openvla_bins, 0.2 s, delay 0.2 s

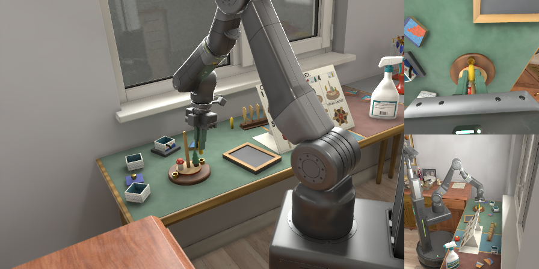R -8 36 1219, -4 95 32, 66 27 -70, 13. Base. Camera 645, -9 -90 -43

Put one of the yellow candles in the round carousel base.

129 135 131 128 128 128 1 128 128 128
